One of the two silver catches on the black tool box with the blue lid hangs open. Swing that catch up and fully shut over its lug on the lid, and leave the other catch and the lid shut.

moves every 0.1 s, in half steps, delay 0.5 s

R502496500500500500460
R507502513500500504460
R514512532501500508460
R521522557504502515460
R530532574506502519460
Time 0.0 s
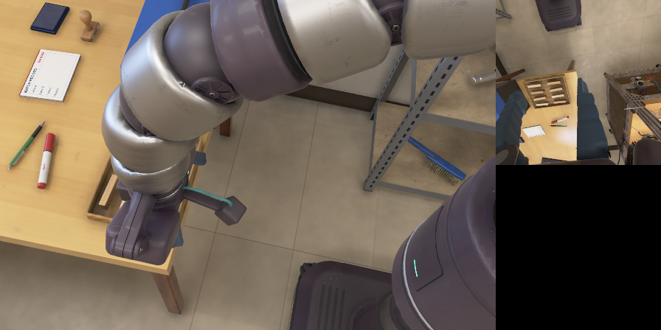C562 R482669309500600500480500402116e526551310

R532538584506502521460
R532538586506502521460
R532536588505502523500
R534536587505502523500
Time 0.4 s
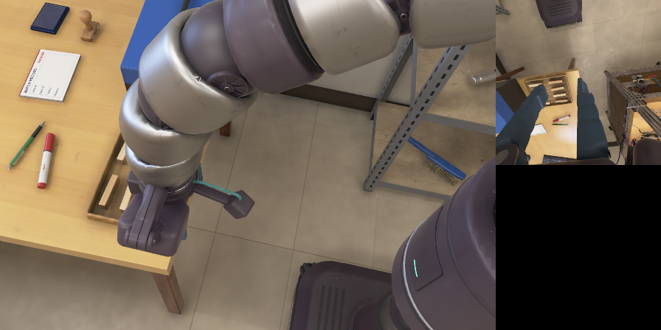C562 R484672315494600502479500402055e530551314

R534538587508502521500
R532538586508502521500
R532538586507502523500
R534538587507504523500
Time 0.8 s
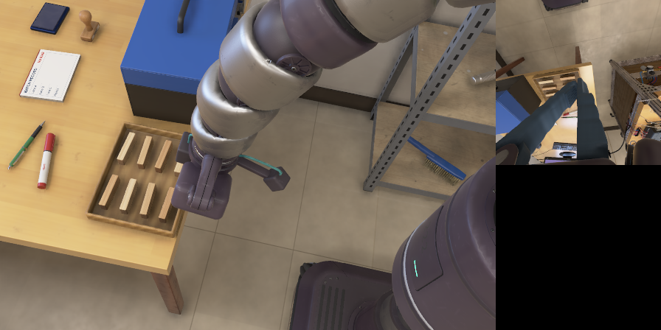C562 R491681334477597505478500402000e538553327

R530536588507504523500
R530538588508502521500e525562592
R532538588508502521500e529568594
R532538590505504523500e529574594
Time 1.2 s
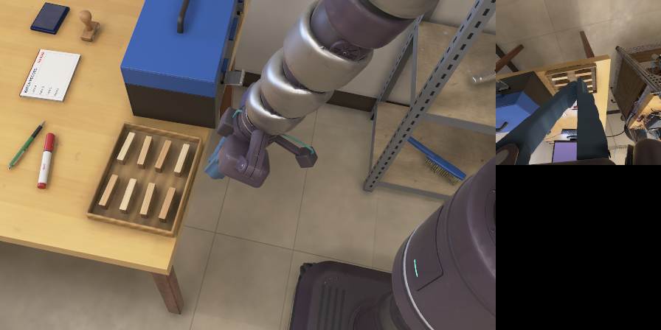C562 R498691355460591510477500403000e543561341

R530536588505504523500
R532540588507502523500
R530538588507502523500
R530538586507504523500
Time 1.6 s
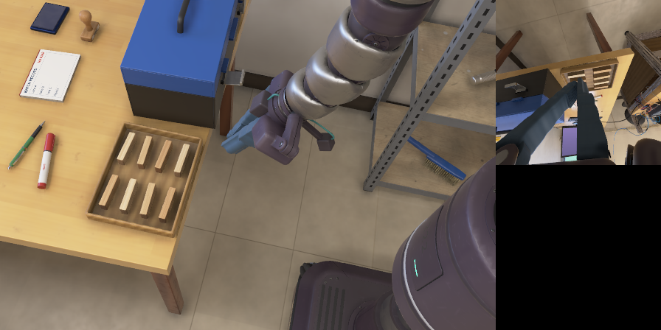C562 R505700375446583514476501403000e550574361

R528536588507504523500
R526536588507504523500
R524532583507504523500
R519528579508504521500
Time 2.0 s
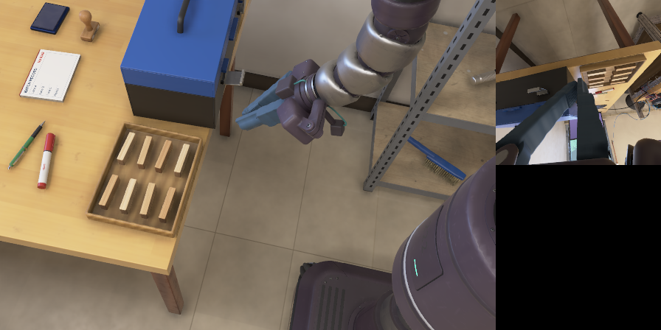C562 R510708392435574517475500403000e559591381

R513524564506504517500e567564560
R504516549505504511500
R503508529503502506500
R501500512
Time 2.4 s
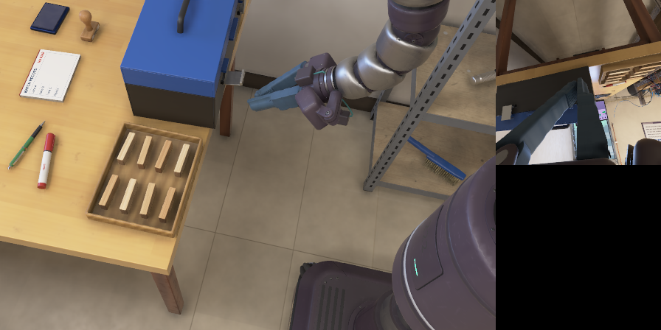C562 R516716411424561521473500404000e572609398

hold
hold
hold
hold
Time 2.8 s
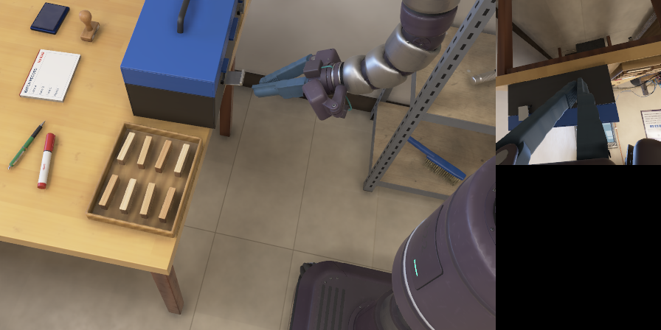C562 R517720422418553523472500404000e582620407

R502496496
hold
hold
R496496500
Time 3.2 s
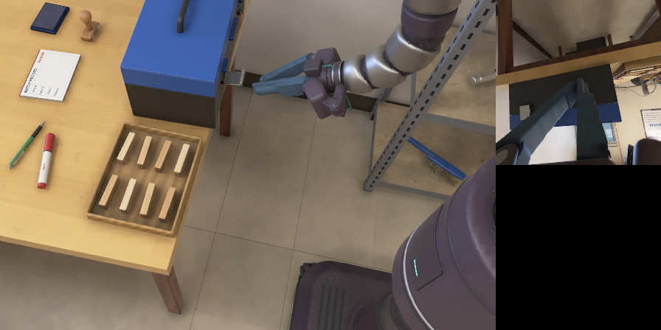C562 R517720422418553524472500404000e583620407

R482496498
R468494498
R466488500
R474480501
R488472501
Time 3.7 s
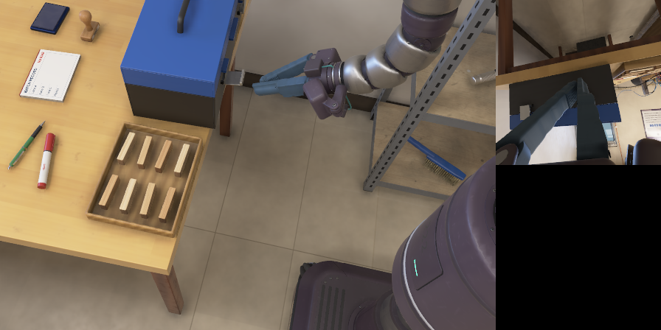C562 R517720422418553524472500404000e582620406

R498464500
R496460500
R490460501
R484466502
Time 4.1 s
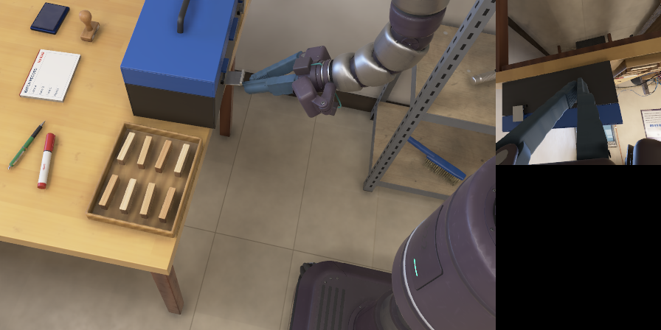C562 R510718422419553523472500404000e576618405

R479468504
R477474503
R479482504
R484490502
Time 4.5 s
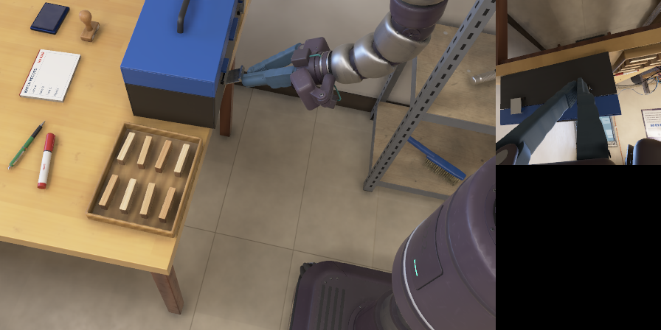C562 R509711422419553524472500404000e575611403

R488494501
R494496499
hold
hold
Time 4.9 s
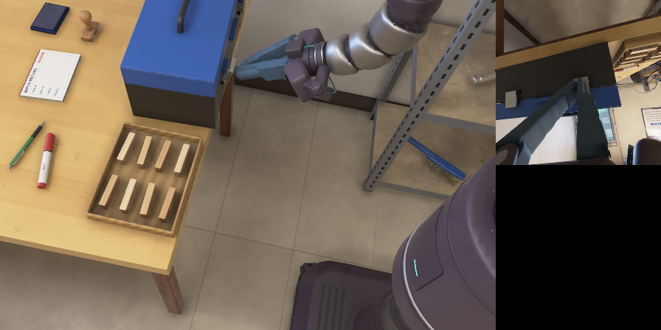C562 R505707423419553523472500404000e572607401

hold
R517486494500500500540
R536476488500500500540
R556466482500500500540
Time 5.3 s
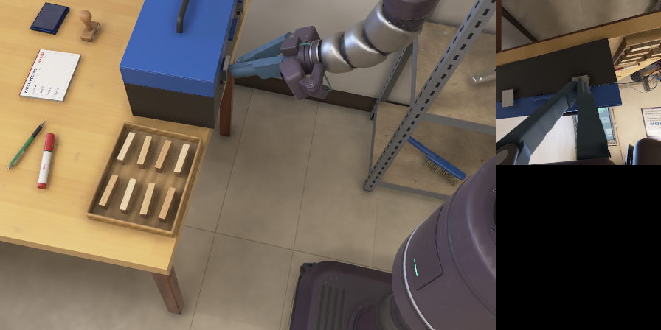C562 R503706424418553524472500404000e571606401

R569460478500500500540
R573454476500500500540
R571458476498498500540
R554468482498498502540
R536476488500498502527
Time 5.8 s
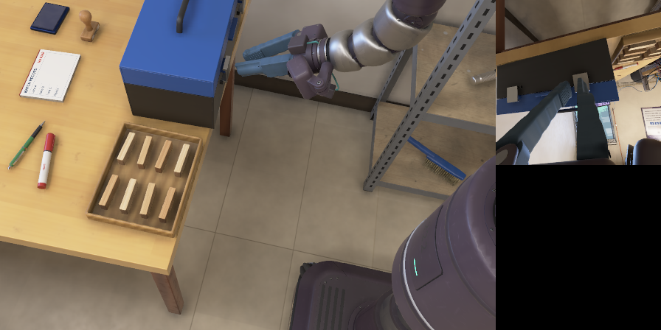C562 R510702422419553524472500404037e575602400

R519490490
hold
hold
hold
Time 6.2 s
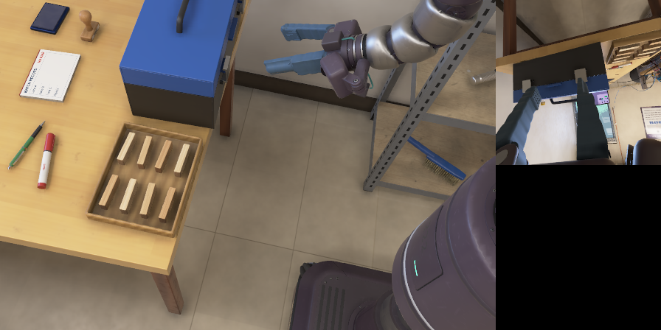C562 R524694418419553525471501404109e583593397

R502496496
hold
R502496496
hold
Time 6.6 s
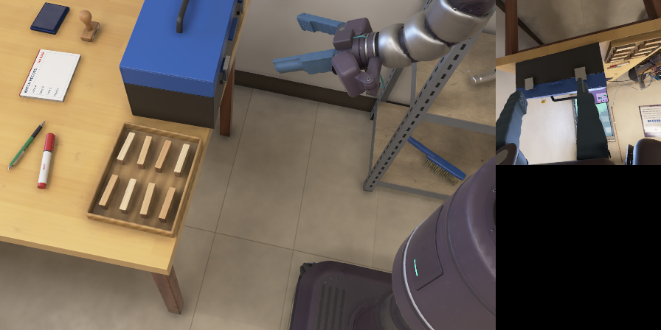C562 R526693417419553524472500404116e585593397

R502494498e521498513
Re519498512
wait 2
R502500496
hold
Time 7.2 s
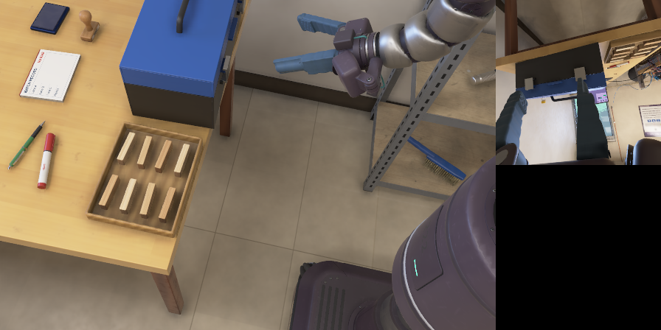C562 R527693416419553524472500404116e586592397

hold
hold
hold
hold
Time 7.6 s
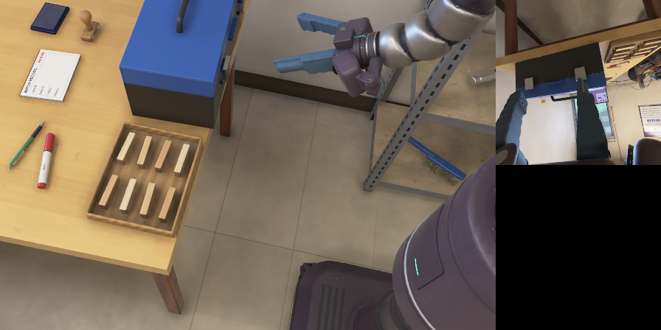C562 R527692416419553524472500404116e587592398

hold
hold
hold
hold
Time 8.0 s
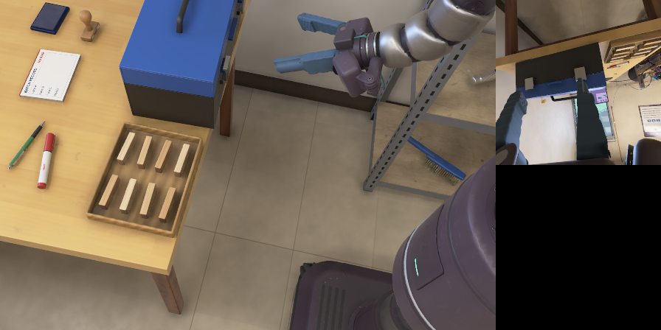C562 R527692416419553524472500404116e587592398

hold
hold
hold
hold
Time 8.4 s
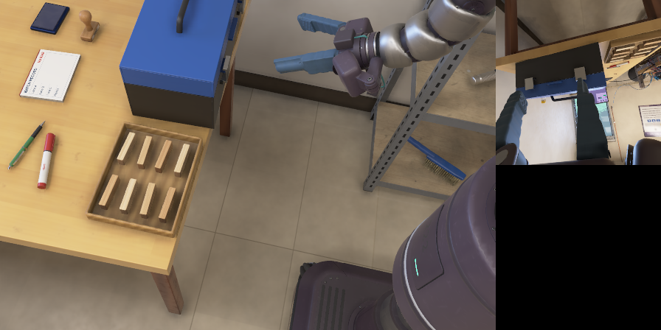C562 R527692416419553524472500404116e587592398

done
